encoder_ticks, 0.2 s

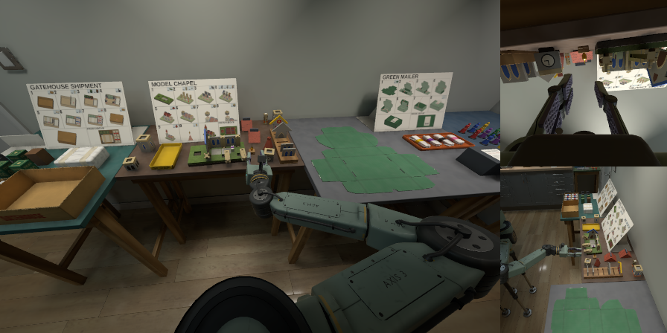R joints 81 95 -109 140 -12 -60 -69, 760 -76 915, 99 -2 -12, 4 99 11, 38. Torso joints 611. Base. Head -5 43. Camera 239 -7 1346, 73 -7 -68, -9 -100 0
2973,3132,811,3646,1908,1360,1262,38,611,0,0,2048,1990,2534

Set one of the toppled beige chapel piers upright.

2977,3088,744,3628,1741,1395,1263,38,616,0,0,2048,1990,2534
